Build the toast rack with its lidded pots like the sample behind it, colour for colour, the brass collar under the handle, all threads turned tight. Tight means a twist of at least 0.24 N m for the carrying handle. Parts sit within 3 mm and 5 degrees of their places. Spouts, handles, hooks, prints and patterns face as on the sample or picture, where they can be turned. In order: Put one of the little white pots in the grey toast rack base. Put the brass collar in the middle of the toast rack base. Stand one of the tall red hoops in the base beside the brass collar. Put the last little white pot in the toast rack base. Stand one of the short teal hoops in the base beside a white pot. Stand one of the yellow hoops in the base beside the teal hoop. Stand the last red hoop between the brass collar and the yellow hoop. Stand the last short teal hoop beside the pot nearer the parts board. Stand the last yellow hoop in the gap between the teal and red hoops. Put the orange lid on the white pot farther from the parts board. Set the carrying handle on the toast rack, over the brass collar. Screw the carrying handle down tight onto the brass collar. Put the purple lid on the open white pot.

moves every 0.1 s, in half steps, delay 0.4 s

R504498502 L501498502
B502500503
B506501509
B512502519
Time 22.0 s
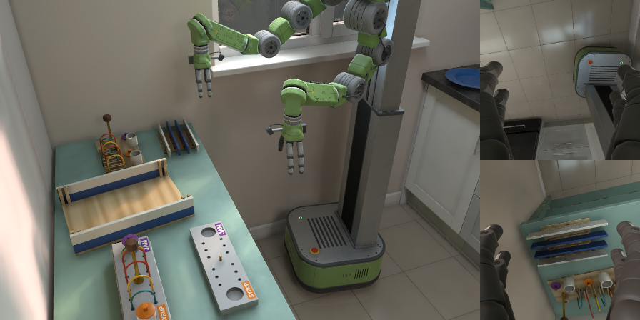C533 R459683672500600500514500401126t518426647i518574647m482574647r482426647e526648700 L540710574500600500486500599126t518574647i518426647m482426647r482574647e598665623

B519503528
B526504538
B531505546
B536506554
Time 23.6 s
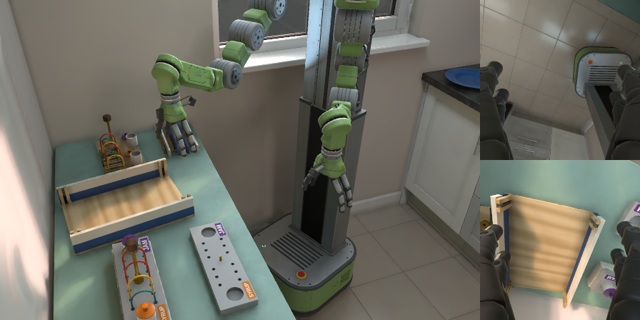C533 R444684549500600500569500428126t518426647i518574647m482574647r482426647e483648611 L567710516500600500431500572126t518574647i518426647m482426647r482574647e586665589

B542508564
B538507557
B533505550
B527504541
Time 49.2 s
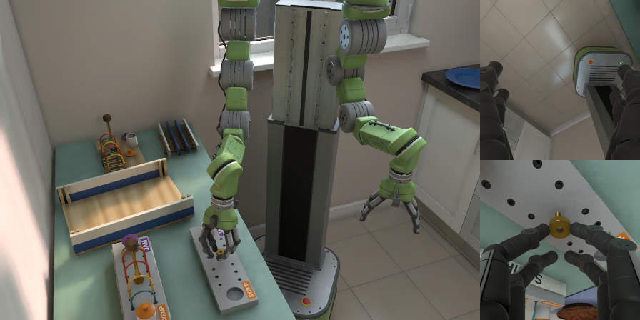C533 R478724475490597478590499456022t518481646i518519647m482513644r482489644e492671566 L603710491500600500407500538126t518574647i518426647m482426647r482574647e590665565

R499506503
R499506503
hold
hold
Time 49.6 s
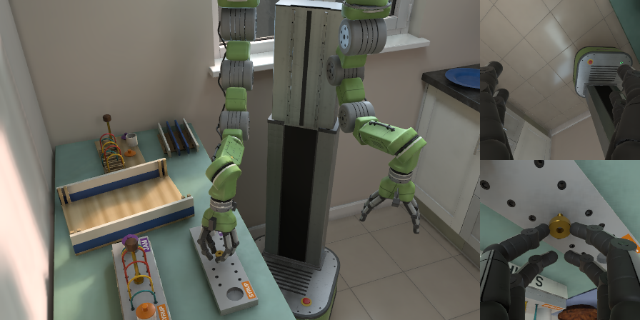C533 R478726475490597478590499456022t518481646i518519647m482513644r482489644e492671566 L603710491500600500407500538126t518574647i518426647m482426647r482574647e590665566

hold
hold
hold
R497498502
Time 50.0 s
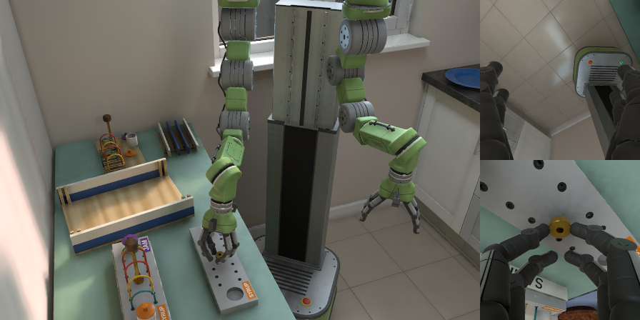C533 R478727475490597478590499456022t518482646i518519647m482513644r482489644e492671566 L603710491500600500407500538126t518574647i518426647m482426647r482574647e590665566

hold
hold
Rt500503500i500491498m500498500r500501500
Rt500502500r500502500
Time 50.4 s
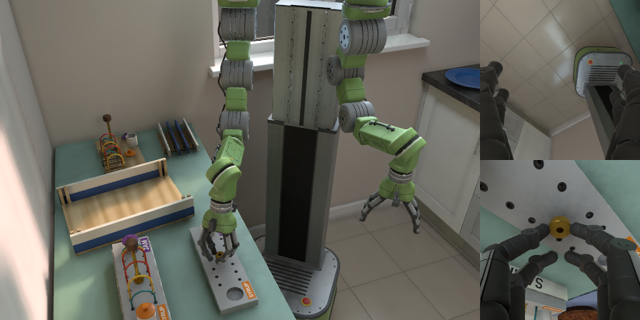C533 R478727475490597478590499456021t518482646i518519647m482513644r482489644e492671566 L603710491500600500407500538126t518574647i518426647m482426647r482574647e590665565

Rt500501500i500493498m500499500r500500501
Rt500495500i500499499m500505501r500494501
Rt500490501i500506500m500511502r500488502
Rt500489502i500508501m500512503r500487502
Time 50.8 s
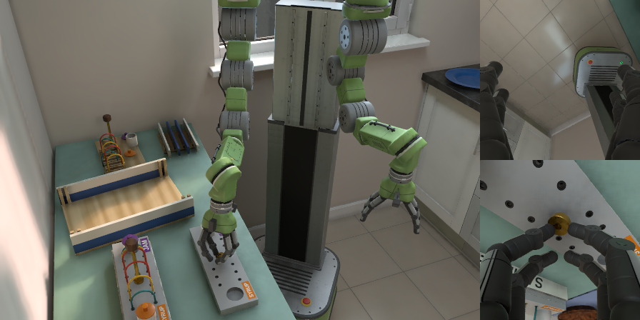C533 R478727475490597478590499456013t518487645i518516646m482511644r482490644e492671566 L603710491500600500407500538126t518574647i518426647m482426647r482574647e590665566

Ri500507500
Ri500504500
Ri500501500m500502500
hold
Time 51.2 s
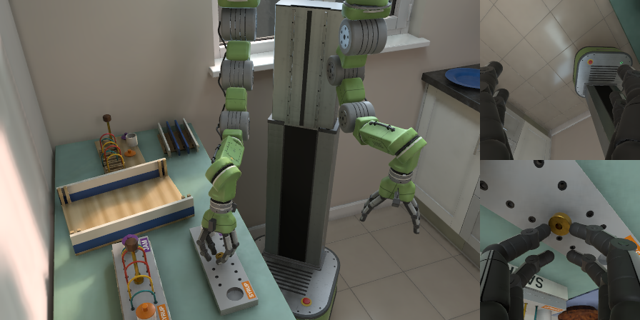C533 R477727475490597478590499456027t518479646i518521646m482520646r482480646e492671566 L603710491500600500407500538126t518574647i518426647m482426647r482574647e590665566

hold
hold
R499484503
R495468508
